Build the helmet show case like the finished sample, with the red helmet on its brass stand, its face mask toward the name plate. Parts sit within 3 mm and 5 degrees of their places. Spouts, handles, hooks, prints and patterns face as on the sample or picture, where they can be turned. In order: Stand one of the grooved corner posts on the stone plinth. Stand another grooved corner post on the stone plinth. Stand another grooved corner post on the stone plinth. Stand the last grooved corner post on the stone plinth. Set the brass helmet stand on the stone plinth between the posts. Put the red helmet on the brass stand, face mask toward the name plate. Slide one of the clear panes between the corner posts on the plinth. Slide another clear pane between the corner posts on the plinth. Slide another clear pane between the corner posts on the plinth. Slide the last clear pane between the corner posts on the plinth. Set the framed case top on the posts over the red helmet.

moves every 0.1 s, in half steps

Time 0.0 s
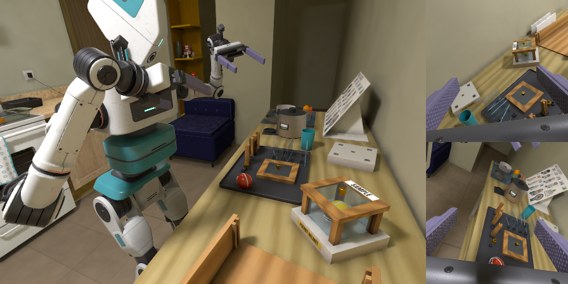C523 R481535406549539578587468462128e407570341 L537522482549536421413515453128e501560578

hold
R500494500 L500494500
R500480500e500480500 L500480500e500480500
R500464500e500464500 L500464500e500464500
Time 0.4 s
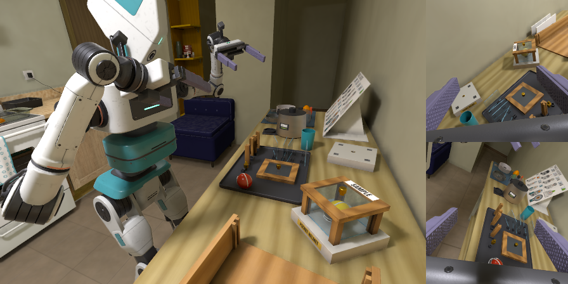C523 R482532406549539578587468462128e407568341 L537519482549536421413515453128e501558578

R498454501e500456500 L500456500e500456500
R500454500e502456499 L500454500e500454500
R500460500e500458500 L500458500e500458500
R500472500e496468500 L500472500e501474497
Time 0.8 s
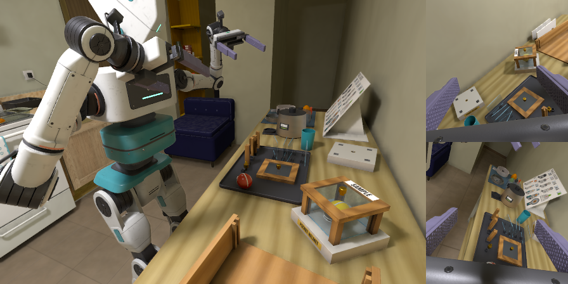C523 R481523406549540578587468462128e407558341 L537509482549537421413515453128e501548578

hold
hold
hold
hold
hold
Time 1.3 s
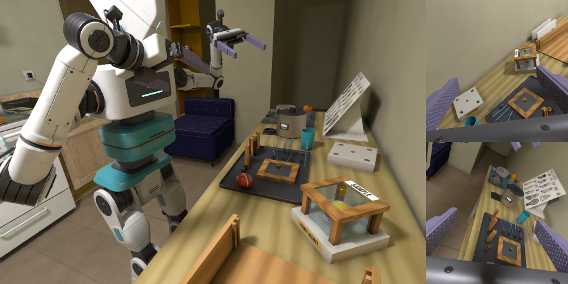C523 R481522406549540578587468462128e407556341 L537509482549537421413515453128e501547577

L500498500
B500500496
B500500490
B500500484
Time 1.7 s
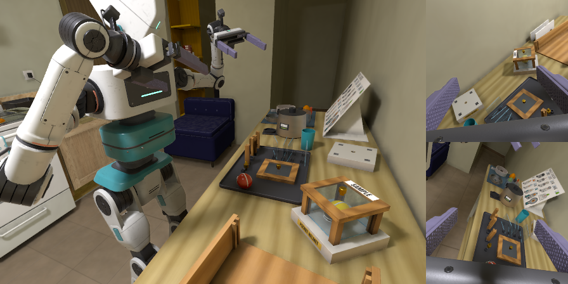C523 R480522405550539577586468460128e405556341 L537509480547536420412515455128e502546576

B500500478
L499500498 B500500472
B500500466
B500500461
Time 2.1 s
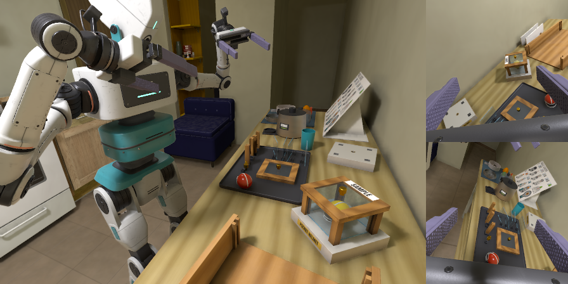C523 R474522399557539572582468453128e394556342 L537509468540537416408515463128e511546569

B500500455
B500500450
R499500498 B500500445
B500500440
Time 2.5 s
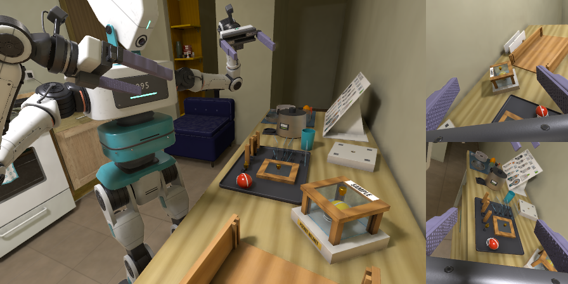C523 R461522390568539562573468440128e375556346 L535509448526537411404515478128e524546552

L499500498 B500500436
R498500501 B500500432
B501500429
B501500426
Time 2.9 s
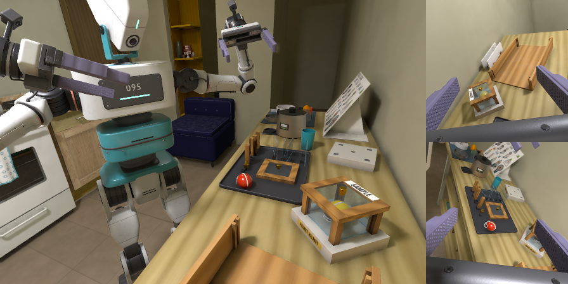C523 R443522381580539546559467426128e349556357 L527509422506537407401515499128e539546527

B500500423
B500500420
B500500419
B500500418
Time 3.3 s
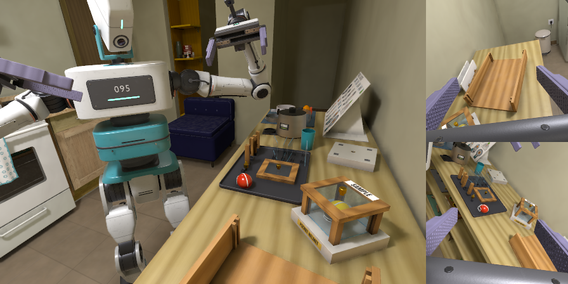C523 R419522377588539525539468414128e323556376 L512509396483537409404515524128e549546495

B500500417
B500500417
B500500417
B500500417
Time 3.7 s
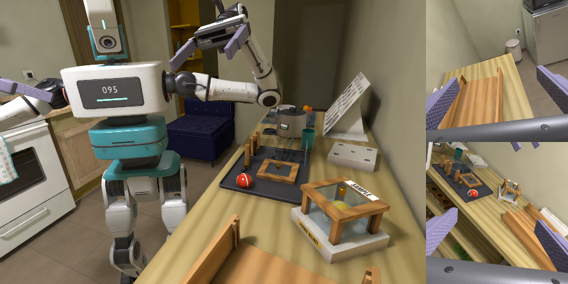C523 R395522378592539501515468407128e302556402 L489509373460537416413515548128e550546460

B500500418
B500500420
B500500423
B501500425
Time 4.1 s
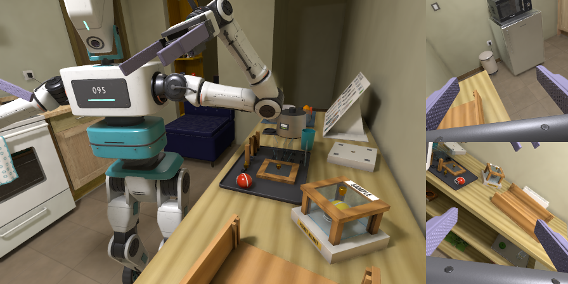C523 R373522385589539479492468406128e288556431 L463509357441537428428515567128e543546426

B501500428
B500500431
B500500435
B500500439
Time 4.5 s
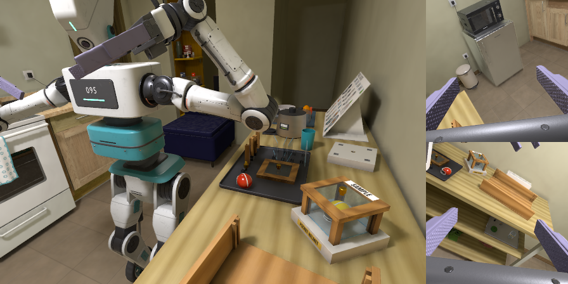C523 R356522395583539461473467409128e282557458 L438509349427537442443515581128e530546399

B500500443
B500500448
B500500453
L502500499 B500500458
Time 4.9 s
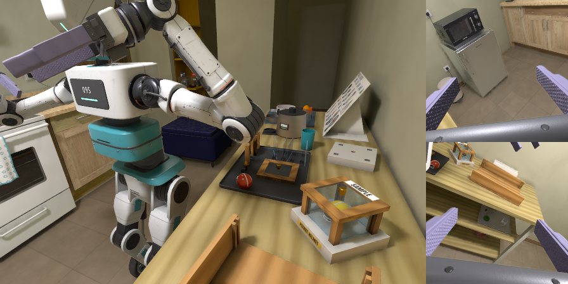C523 R344522405576539448459468415128e282556480 L418509347419537454457515589128e517546381

B500500464
B500500470
R502500499 B500500476
B500500482
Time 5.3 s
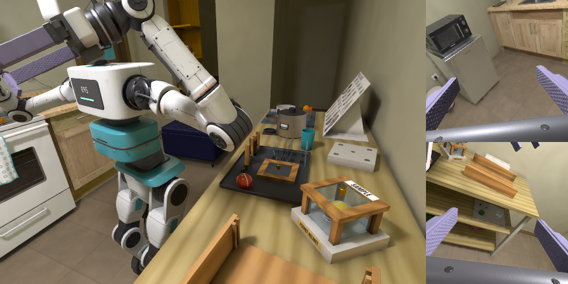C523 R339522411571539442452468419128e284556492 L407509347415537461464515592128e508546371

R501500497 L503500501 B500500488
hold
B497500501
B491500506
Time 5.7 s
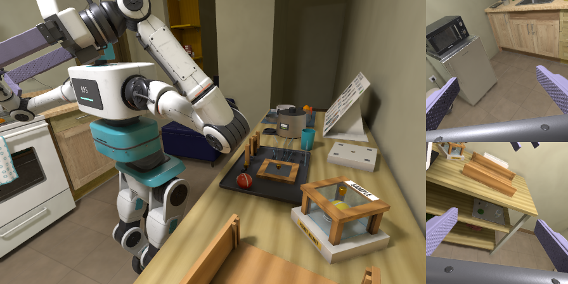C523 R339522412571539441451468419128e284556495 L407509347415537462465515593128e506547369

L503498501 B483500510
B474500515
B466499520
B459499524
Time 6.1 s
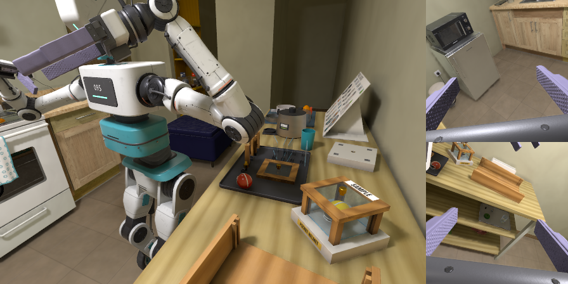C523 R350522418574539445455468417128e290556497 L421509357417537458461515591128e517547382

B453499528
B447499532
R503500501 L503500501 B442498535
B438498537
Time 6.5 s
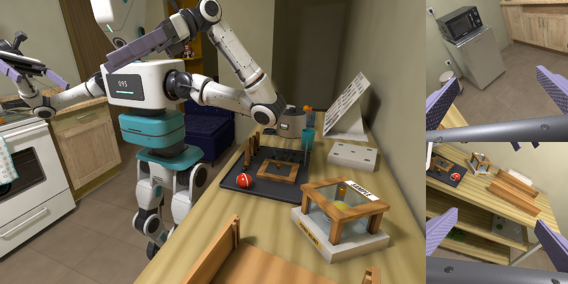C523 R370522431579540453464468413128e302556504 L448509378422536450452515586128e539547411

B435497539
B433497541
B431497541
R500498500 B431498541
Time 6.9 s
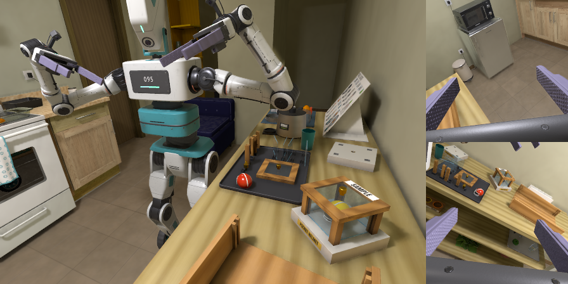C523 R394522451584539463475468409128e316557514 L477509407428536440441515580128e563547451

B432498541
B434497540
B436497538
B440498536
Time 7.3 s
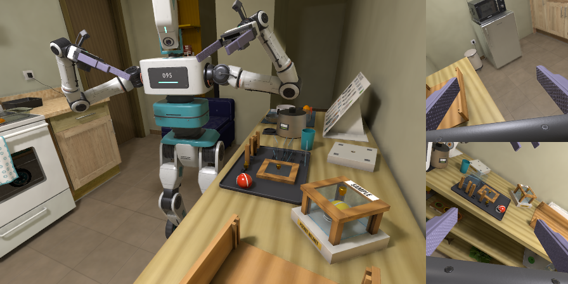C523 R414522472588539473486468406128e330556525 L501509439436536432432515572128e582547494

B444499534
B450499530
B456499526
R497502499 B463499522
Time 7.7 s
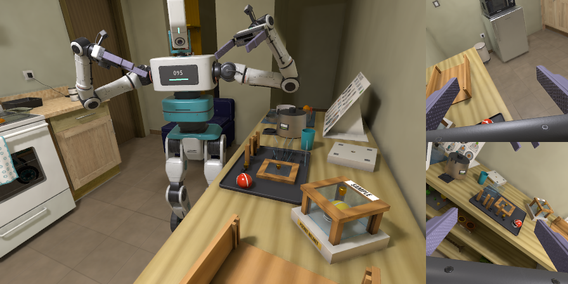C523 R427522490590539481495467406128e339556535 L517509464443536427426515565128e593547528

B470499518
L498500496 B478499514
B487500509
B495500503
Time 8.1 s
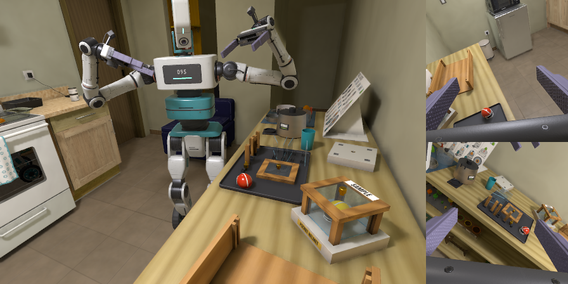C523 R431522497591539485498467405128e342556540 L523508475446536424423515562128e597546544

R498502496
hold
hold
L501500502
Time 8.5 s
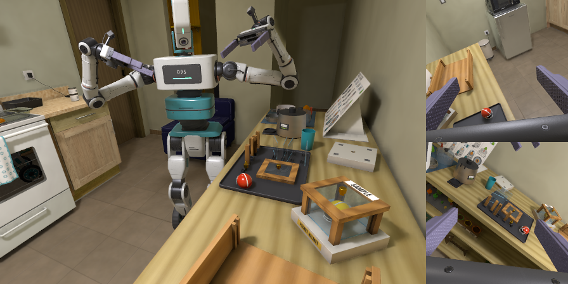C523 R431522496591539485498468405128e342556540 L522508474445537425424515563128e597546544

hold
hold
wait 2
L499502498503500501500
L498506496503500503500
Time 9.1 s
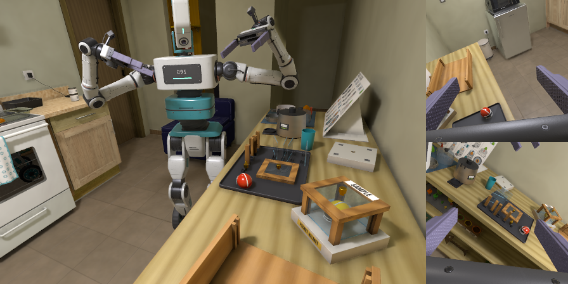C523 R431522496591539485498468405128e342556541 L522509474445537425423514563128e597546544

L497508497503498503500
L497510497506498504500e496504491
L494512496509498505500e497506488
L492514492511498506500e496504486
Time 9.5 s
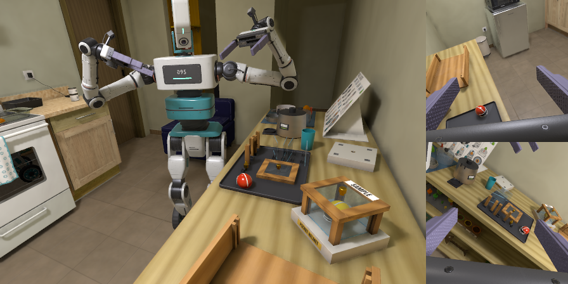C523 R431522496591539485498468405128e342557541 L521511473445539426422508562128e596547542

L492518492512498508500e495504487
L491520493515498509500e494504485
L486522493515498509500e493504483
L483522492515496509500e492504482
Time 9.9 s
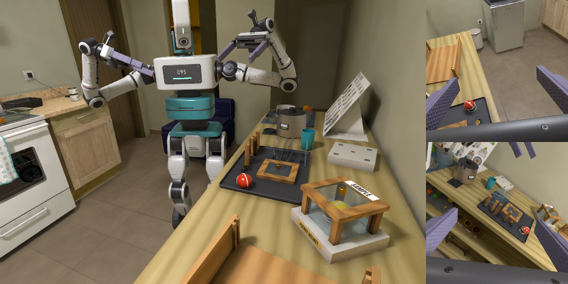C523 R431522496591539485498468405128e342556540 L518516471443543430421496561128e595548539

L481526491517496508500e491500480
L479528492518496507500e489500474
L477528492521496508500e488498472
L474530494521496508500e489498474
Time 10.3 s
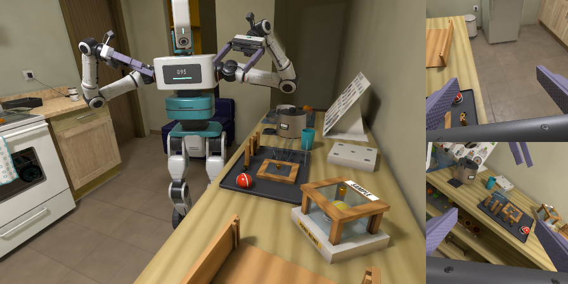C523 R431522496591539485498468405128e342556541 L514522470443550435420482557128e593549534

L472532495520496507500e486496471
L470532495521496504500e488494471
L468530496521494504500e488490471
L469532498522492501500e486488467
